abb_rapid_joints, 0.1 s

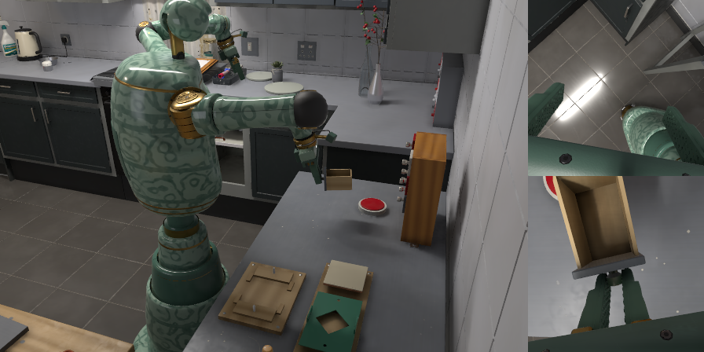R joints 109 40 -121 123 -137 85 -92, 433 -195 134, 29 -13 -95, -42 -91 0, 14. L joints 54 113 -34 129 131 -90 52, 330 439 327, 34 -1 -94, -1 -100 1, 110. Torso joints 385. Base. Camera -78 -1383 807, 24 86 -46, 96 -28 -2
T_ROB_R: MoveAbsJ [108.7,39.6,-121.2,123.0,-136.6,85.3,-92.0], vmax, fine, tool0;
T_ROB_R: g_MoveTo 14.4;
T_ROB_L: MoveAbsJ [53.9,112.7,-33.5,129.1,131.4,-90.2,51.6], vmax, fine, tool0;
T_ROB_L: g_MoveTo 110.0;
Set_torso [384.5];
Set_base [0.0,0.0,0.0];

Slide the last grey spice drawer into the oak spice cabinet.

T_ROB_R: MoveAbsJ [112.4,39.7,-120.2,116.8,-132.6,86.6,-96.9], vmax, fine, tool0;
T_ROB_R: g_MoveTo 0.0;
Set_base [-0.1,-0.1,0.0];
